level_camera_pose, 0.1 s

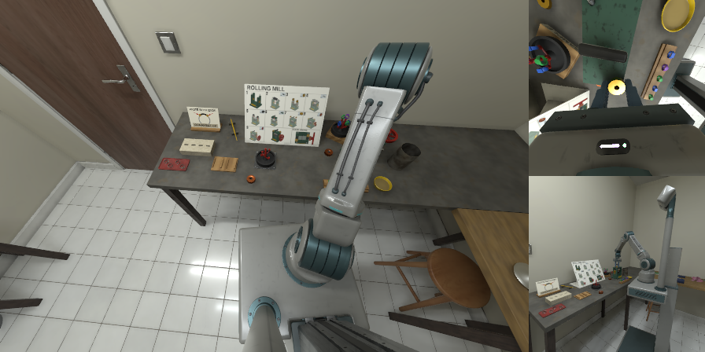R 431 580 568, 1 100 0, 18 0 -98, 29. Base. Camera 1565, 0 85 53, 100 0 0
R608645392501600500518500402029 B500500500

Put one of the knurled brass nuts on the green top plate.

R608645392500600500496500400019
